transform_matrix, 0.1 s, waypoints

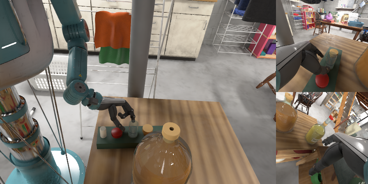R 385 -140 335, 0 0 -100, 100 0 0, 96, tips 15 -12 123, 21 106 124, 4 106 125. L 380 265 74, 71 0 -71, 0 -100 0, 25, tips 15 -19 124, 15 -74 125, 6 -43 74. Base. Camera 682 -91 622, -46 61 -64, 76 65 7
right matrix: 0.001 1.000 0.000 0.385 1.000 -0.001 0.000 -0.140 0.000 0.000 -1.000 0.335; gripper: 0.096; thumb: 0.015 -0.012 0.123; index: 0.021 0.106 0.124; middle: 0.004 0.106 0.125
left matrix: 0.709 -0.001 0.706 0.380 -0.004 -1.000 0.002 0.265 0.706 -0.005 -0.709 0.074; gripper: 0.025; thumb: 0.015 -0.019 0.124; index: 0.015 -0.074 0.125; middle: 0.006 -0.043 0.074
base: 0.000 0.000 0.000

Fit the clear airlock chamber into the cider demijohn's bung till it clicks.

left matrix: 0.705 -0.007 0.709 0.390 -0.005 -1.000 -0.005 0.265 0.709 0.000 -0.705 0.066; gripper: 0.026; index: 0.015 -0.075 0.126
